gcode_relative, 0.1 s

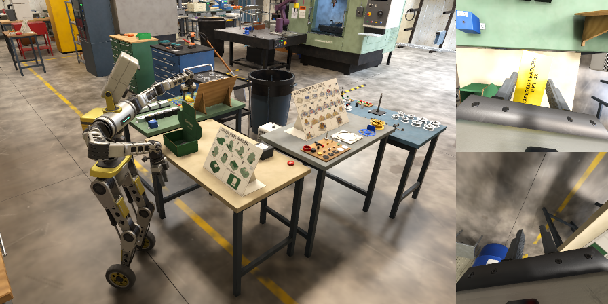R 399 -221 178, 17 0 -98, 0 100 0, 32. L 226 793 282, -16 20 -97, 77 64 0, 57. Base. Camera 985 -1524 1120, -16 86 -48, 98 18 0

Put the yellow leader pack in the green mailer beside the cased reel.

T2 G91 G1 X0.0 Y0.0 Z0.0 A0.0 B0.0 C0.0 S53.0
M100 (base) -12.7 0.3 0.9
